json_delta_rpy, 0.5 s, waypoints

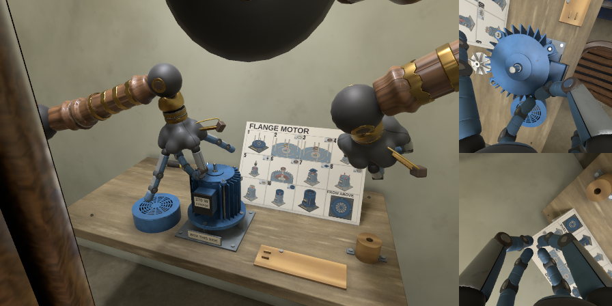R 579 -412 288, 78 -26 -57, 12 95 -27, 19, tips 0 -19 179, 19 0 178, 0 19 178, -20 0 178. L 490 56 193, 17 -11 -98, -49 -87 2, 6, tips 0 12 163, 145 0 158, 0 -13 164, -142 0 161. Base. Camera -138 -316 569, 85 35 -39, 37 -93 -2

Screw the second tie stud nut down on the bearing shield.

{"right": {"position": {"x": 0.0, "y": -0.1, "z": 0.0}, "rotation": {"roll": -0.1, "pitch": 0.0, "yaw": 0.0}, "thumb": {"thumb_x": 0.0, "thumb_y": 0.0, "thumb_z": 0.1}, "index": {"index_x": 0.3, "index_y": 0.0, "index_z": 0.1}, "middle": {"middle_x": 0.0, "middle_y": 0.0, "middle_z": -0.1}, "ring": {"ring_x": -0.3, "ring_y": 0.0, "ring_z": 0.1}}, "left": {"position": {"x": 0.2, "y": -0.9, "z": -0.5}, "rotation": {"roll": 1.7, "pitch": -0.9, "yaw": -26.4}, "grip": 0.00, "thumb": {"thumb_x": 0.0, "thumb_y": -4.1, "thumb_z": -2.4}, "index": {"index_x": -7.3, "index_y": 0.0, "index_z": 5.8}, "middle": {"middle_x": 0.0, "middle_y": 6.6, "middle_z": -4.3}, "ring": {"ring_x": 1.7, "ring_y": 0.0, "ring_z": 1.7}}}
